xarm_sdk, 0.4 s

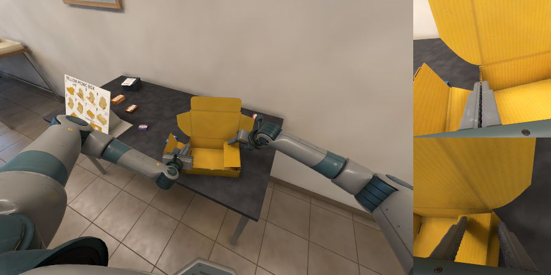R 705 20 80, 41 43 -80, 17 -90 -40, 58. L 637 259 67, 93 5 -37, 6 -100 1, 2. Base. Head 15 46. Camera 131 21 710, 67 18 -72, 26 -97 0
right.set_servo_cartesian([705.1, 20.4, 80.4, -153.4, -26.3, -2.1])
right.set_gripper_position(383)
left.set_servo_cartesian([636.9, 259.1, 67.0, 179.2, -68.2, 3.9])
left.set_gripper_position(13)
base.move(0.0, 0.0, 0.0)
head.move(15.0, 46.0)

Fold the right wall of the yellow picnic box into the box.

right.set_servo_cartesian([704.2, 13.9, 46.5, -180.6, -47.1, 10.9])
right.set_gripper_position(257)
left.set_servo_cartesian([635.5, 258.1, 59.9, 179.5, -67.1, 3.1])
left.set_gripper_position(0)
base.move(-0.2, 0.0, 0.0)
head.move(14.9, 46.0)
